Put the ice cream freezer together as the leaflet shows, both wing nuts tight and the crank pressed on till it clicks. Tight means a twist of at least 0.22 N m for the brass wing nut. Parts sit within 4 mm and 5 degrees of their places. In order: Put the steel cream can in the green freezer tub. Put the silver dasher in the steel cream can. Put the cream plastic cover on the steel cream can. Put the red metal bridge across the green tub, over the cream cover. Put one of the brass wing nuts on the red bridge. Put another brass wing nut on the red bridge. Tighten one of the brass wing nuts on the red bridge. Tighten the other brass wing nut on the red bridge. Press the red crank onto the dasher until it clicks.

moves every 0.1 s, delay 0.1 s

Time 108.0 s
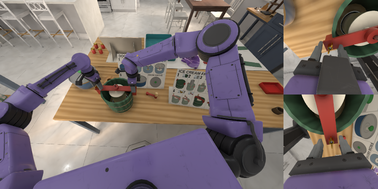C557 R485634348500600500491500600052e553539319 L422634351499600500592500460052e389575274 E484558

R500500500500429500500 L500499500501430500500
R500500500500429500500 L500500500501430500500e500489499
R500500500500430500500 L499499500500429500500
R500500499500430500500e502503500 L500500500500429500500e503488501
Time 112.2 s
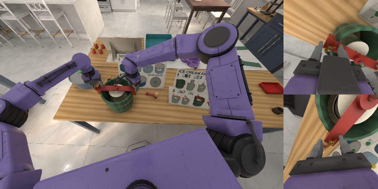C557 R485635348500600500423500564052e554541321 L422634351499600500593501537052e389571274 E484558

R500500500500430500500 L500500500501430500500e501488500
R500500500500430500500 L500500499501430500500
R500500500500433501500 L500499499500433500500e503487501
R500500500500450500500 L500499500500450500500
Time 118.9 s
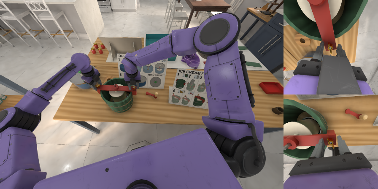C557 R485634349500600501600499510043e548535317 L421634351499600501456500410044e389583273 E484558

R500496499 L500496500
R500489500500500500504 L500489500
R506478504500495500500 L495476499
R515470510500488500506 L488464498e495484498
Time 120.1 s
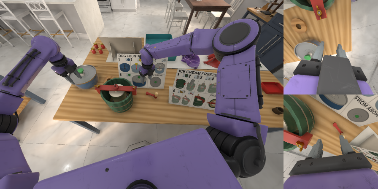C557 R508635365500600499578501563056e566540319 L394614348501600499454500411044e382574267 E484558

R509557506501473501500 L491510499e498505497
R505553503501475501500
R502541501501482501500
R500528500501490500500
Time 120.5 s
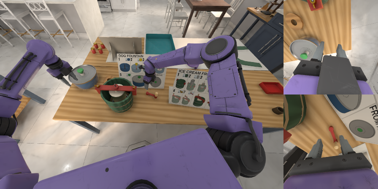C558 R513656367500600498552502586056e565552324 L388618347501600499454500411044e381576265 E484558

R499515500501496500500 L500500500
hold
hold
hold
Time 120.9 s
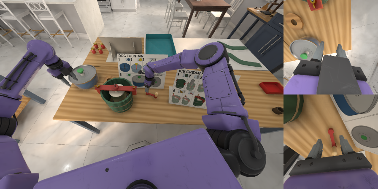C557 R513664368500600499543501590056e563557325 L388618348500600499454500411044e381576265 E484558

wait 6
R501501501
hold
hold
hold
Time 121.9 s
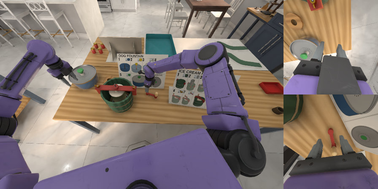C557 R513664368500600499543501590056e563558326 L388618348500600499454500411044e381576265 E484558

R497511502500499500492
R494522503501498500500
R494531503
R497531502
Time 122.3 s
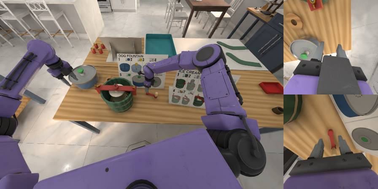C557 R512668369500600499542501591048e562560326 L388618348500600499454500411044e381576266 E484558

R499530501
R500528500
R500523499
R500517500
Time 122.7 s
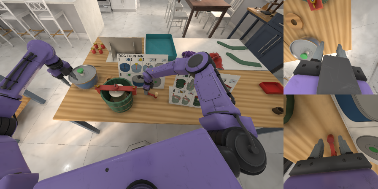C557 R511679369500600499542501591048e558569327 L388618348500600499454500411044e381576265 E484558

R500509500
R500504500
hold
R500500500500500500460
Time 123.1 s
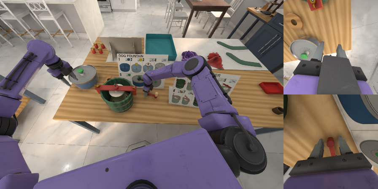C557 R511683369500600500542500591048e557572327 L388618348500600499454500411044e381576265 E484558

R500500500500500500460
R500500500500500500470
hold
hold
hold
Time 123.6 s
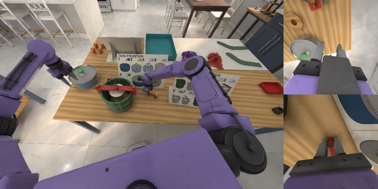C557 R511684369500600500542500591025e557572327 L388618348500600499454500411044e381576265 E484558

R500492500500502500500
R500482500500507500500e502483499
R500464500500519500500
R500451499500531500500
R500440499500539500500
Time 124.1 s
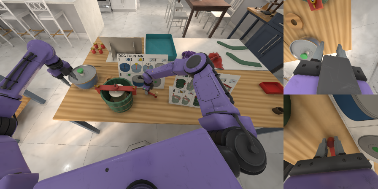C558 R511678369500600500550500587025e558567327 L388618347500600499454499411044e381576265 E484558

R500436499499543500500
R500435499499544499500
R498435499499545499500
R494436497499545499500e501460485
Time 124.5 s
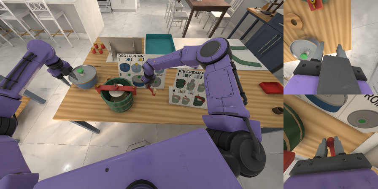C557 R511655369499600501586501550025e563551324 L388618348500600499454499411044e381576265 E484558

R489436496499545500500e497462484
R481439493499545500500e490465484
R473443491499545500500
R463451488500544500500
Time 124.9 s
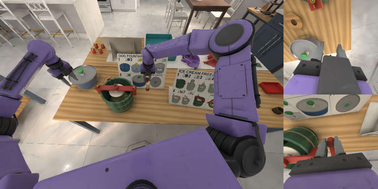C557 R507633368499600501600501496025e563537318 L388618348500600499454499411044e381576265 E484558

R454458486500544500500
R447469483500544500500
R443477482499545500500
R440485481499544500500
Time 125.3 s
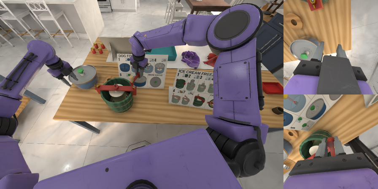C557 R492617363500600501582501443025e552530314 L388618348500600499454499411044e381576265 E484558

R439491481500544501500e450502489
R438496481500544501500e449506487
R439499481500543501500
R445504482500538501500
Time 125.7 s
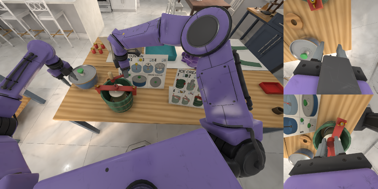C557 R470613356501600501538500408025e534530309 L388618348500600499454499411044e381576265 E484558

R453509485501530501500
R469513490501518501500e478519499
R483513495500508501500e490515503
R495509499e499509505
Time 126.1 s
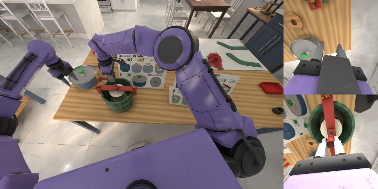C557 R452615350501600501499501400025e520537306 L389618348500600499454500411044e381576265 E484558

hold
hold
R500500500
hold
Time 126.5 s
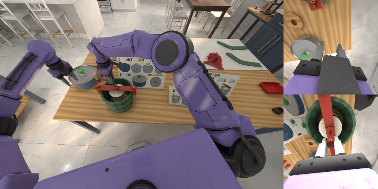C557 R450617350500600500497500400025e519539307 L388618348500600499454499411044e381576265 E484558

hold
hold
hold
hold
R504505500500501499500
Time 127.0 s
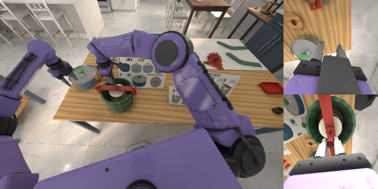C557 R450618350500600501497501400025e519539307 L388618348500600499454499411044e381576265 E484558

R508510500499503498500
R510514500499503498500
R508514500499503498500
R505512500
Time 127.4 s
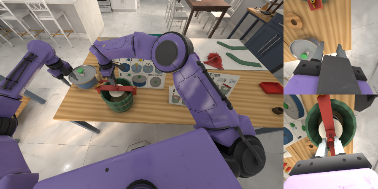C557 R453621350502600500494500400025e520540308 L388618348500600499454500411044e381576265 E484558

R502510500
R501509500
R500509500
R500509500
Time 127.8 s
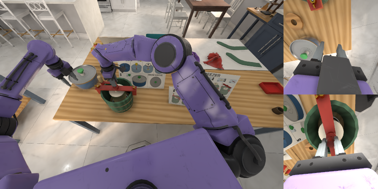C557 R454625350503600499493499400025e519541309 L388618348500600499454500411044e381576265 E484558

R500509500
R500508500
R500507500
hold
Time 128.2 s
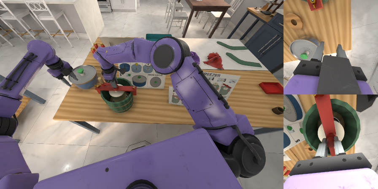C557 R454628350503600499493500400025e519543310 L388618348500600499454500411044e381576265 E484558

hold
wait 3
R500500501500500500500
hold
hold
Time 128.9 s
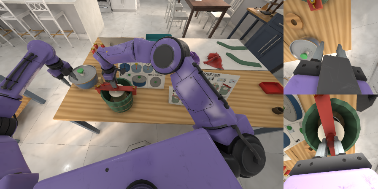C557 R454628351503600500493500400025e519543310 L388618348500600499454500411044e381576266 E484558

hold
R500500500
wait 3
R500500500500500500522
R500501500
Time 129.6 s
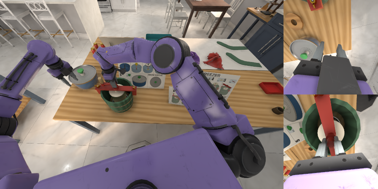C557 R454628350503600500493500400025e519543310 L388618348500600499454500411044e381576265 E484558

R501503500
R501499500
R501491500500500499508
R504477500
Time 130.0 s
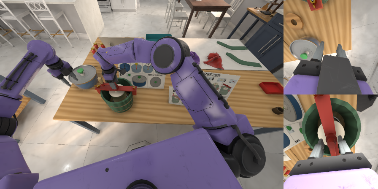C557 R454629350503600500493500400047e519543310 L388618348500600499454500411044e381576265 E484558

R510464500500500500515
R523460501
R538463502499500501510
R549471502
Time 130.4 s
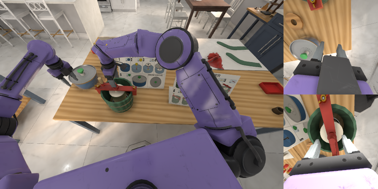C557 R457618351503600500493500400070e524536308 L389618348501600499454500411044e381576265 E484558

R554475503500500501500
R556479503500500501500
R556481503e546476491
R554483502
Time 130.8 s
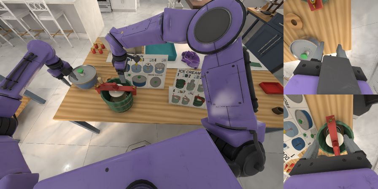C557 R475608352501600500493500400080e540525307 L388618348500600499454499411044e381576265 E484558

R549485502499500500500
R539489501
R527493501
R515497501
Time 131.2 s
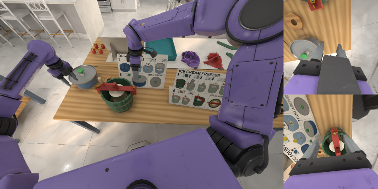C557 R493602353500600500493500400080e555519304 L388618348500600499454500411044e381576265 E484558

hold
hold
hold
R501500500
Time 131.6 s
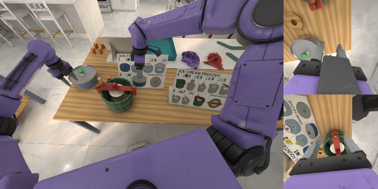C557 R497602353501600499493499400080e558518303 L388618348500600499454500411044e381576265 E484558

hold
hold
hold
hold
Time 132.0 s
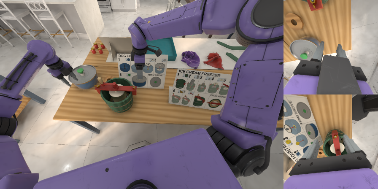C557 R497602353501600499493499400080e558518303 L388618348500600499454499411044e381576265 E484558

hold
hold
hold
hold
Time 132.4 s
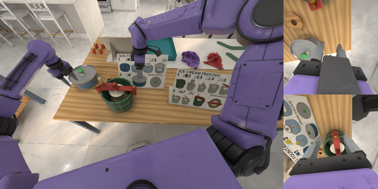C557 R497602353501600499493499400080e558518303 L388618348500600499454500411044e381576265 E484558

hold
hold
hold
hold
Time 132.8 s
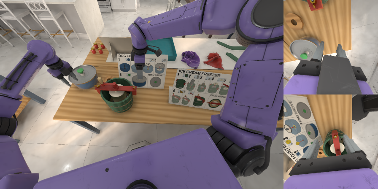C557 R497602353501600499493499400080e558518303 L388618348500600499454500411044e381576265 E484558

done
